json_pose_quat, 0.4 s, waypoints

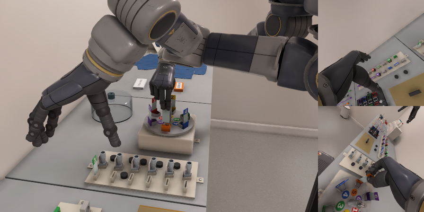R 431 -157 179, 0 5 -100, 6 100 5, 0, tips 15 40 124, 24 53 125, 7 53 125, -10 43 56, -22 41 51. L 497 343 359, 0 0 -100, -100 0 0, 96, tips 15 12 123, 21 -106 124, 4 -106 125, -13 -107 122, -28 -104 102. Base. Camera 302 710 612, 16 -88 -44, -98 -18 1
{"right": {"position": [0.431, -0.157, 0.179], "rotation": [0.001, -0.028, -0.999, -0.027], "gripper": 0.000, "thumb": [0.015, 0.040, 0.124], "index": [0.024, 0.053, 0.125], "middle": [0.007, 0.053, 0.125], "ring": [-0.010, 0.043, 0.056], "little": [-0.022, 0.041, 0.051]}, "left": {"position": [0.497, 0.343, 0.359], "rotation": [0.000, 0.707, -0.707, -0.001], "gripper": 0.096, "thumb": [0.015, 0.012, 0.123], "index": [0.021, -0.106, 0.124], "middle": [0.004, -0.106, 0.125], "ring": [-0.013, -0.107, 0.122], "little": [-0.028, -0.104, 0.102]}, "base": [0.000, 0.000, 0.000]}

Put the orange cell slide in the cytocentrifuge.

{"right": {"position": [0.430, -0.157, 0.175], "rotation": [0.001, -0.017, -0.999, -0.051], "thumb": [0.016, 0.052, 0.119], "index": [0.022, 0.047, 0.123], "middle": [0.006, 0.047, 0.122], "ring": [-0.011, 0.043, 0.055], "little": [-0.021, 0.041, 0.051]}}
